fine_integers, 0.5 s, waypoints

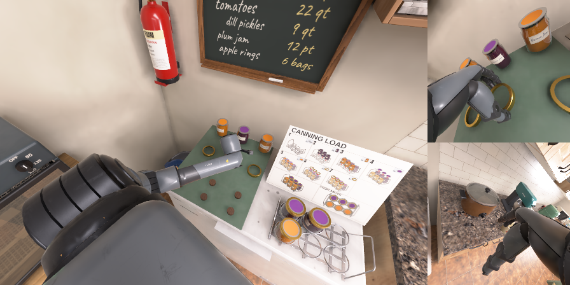R 428 -499 443, 2 -1 -100, 82 -57 2, 96, tips 17 -13 122, 29 106 123, 6 107 125, -18 107 121. L 573 317 57, -1 1 -100, -86 -51 0, 66, tips 16 -6 124, 27 -88 125, 6 -89 124, -13 -40 60. Base. Camera 109 51 740, 51 43 -75, 65 -76 0
42831,-49910,44328,27684,14392,163,9600,1684,-1270,12193,2906,10596,12349,560,10700,12461,-1797,10679,12108,57350,31727,5703,-27236,15531,212,6590,1649,-602,12368,2734,-8815,12468,560,-8868,12445,-1323,-4013,6019,0,0,0

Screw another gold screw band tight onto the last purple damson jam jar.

42917,-49963,44273,27692,14396,157,9600,1682,-1267,12195,2905,10593,12350,560,10697,12462,-1797,10676,12109,65411,34858,14041,-30036,9041,227,5130,1754,-2103,12346,2688,-8160,12478,560,-8031,12357,-1330,-4154,5746,3,0,-2
